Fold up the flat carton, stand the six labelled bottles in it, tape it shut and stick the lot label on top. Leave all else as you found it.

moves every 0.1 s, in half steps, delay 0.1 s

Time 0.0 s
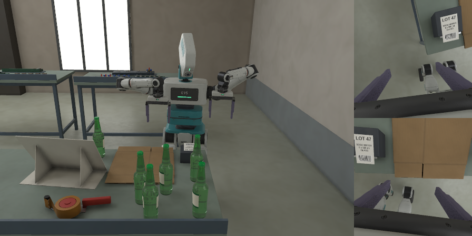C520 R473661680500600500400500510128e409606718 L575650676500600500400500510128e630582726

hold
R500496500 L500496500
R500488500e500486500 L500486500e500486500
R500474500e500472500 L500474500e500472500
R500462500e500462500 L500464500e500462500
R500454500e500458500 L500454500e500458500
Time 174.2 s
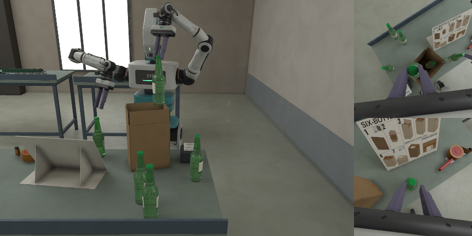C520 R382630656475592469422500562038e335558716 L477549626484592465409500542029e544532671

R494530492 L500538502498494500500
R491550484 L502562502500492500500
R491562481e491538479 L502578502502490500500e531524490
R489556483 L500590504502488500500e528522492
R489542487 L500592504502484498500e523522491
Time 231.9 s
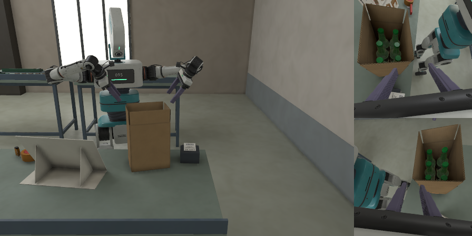C520 R420609636541581541524534409038e328578639 L492612655444581516476466591088e530576717

R547540511507500498540 L454536486505498504500
R557522514511504498536 L444520484510498508500
R560518515516504497500 L441516481511496510500
R560522517517504495500e546520497 L441520481512496513500e488506468
R555530513517504495500e541524498 L445530482512496515500
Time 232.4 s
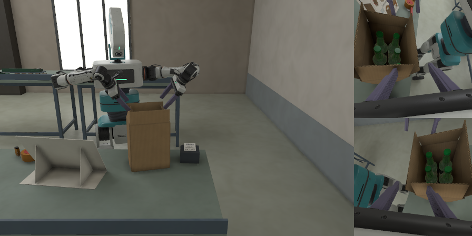C520 R433619639542577548524542412078e338584637 L480619652440577519475459588088e528579712

R550534509517504493500e537532498 L451536482512496515500
R540540506515504493500 L461540484510498514500
R536540500513504494500 L468540482509498512500
R528532480510502497500 L485532471505498508500
R523518459503502497500 L504516455
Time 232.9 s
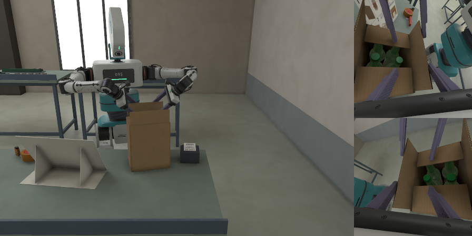C520 R444628641547568557522553418088e347592637 L468629647431568525477447582087e525584705

R520514445 L514510443
R517512442494500500500 L517508442494500498500
R514514450473498499500 L516512450477502487500
R509518458453496500500e484466496 L514518462460504475500e515474524
R501522467442496501500 L516520474451502470500e532470548
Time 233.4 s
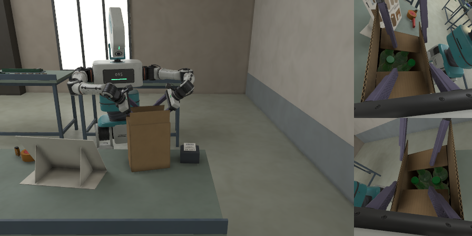C520 R449631630547570553524548416088e357592638 L470631635432570522478452585088e519585695

R497524473443498499500 L518524481453502470500e536482560
R493522478454498498500 L517522487459502477500e532492554
R491514484467498499500 L517516493467500484500
R486496485484500496500 L518506496473500492500
R486470486501502492500 L520496499471500498500
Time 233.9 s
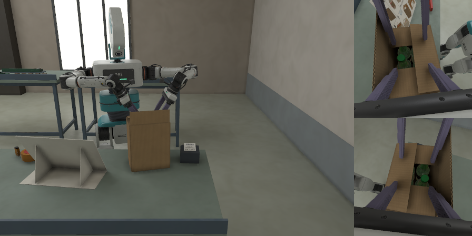C520 R449635625548586520527508404089e347585637 L472635631449586492474493596088e527581708

R489434490511508481500 L525488501459502502500
R494410494516516467500 L530482504446504504500
R498400493517522459500e427506503 L528480510441506504500
R504406489517528457500 L524480515443508505500
R517442466512534460500 L526484518443512505500
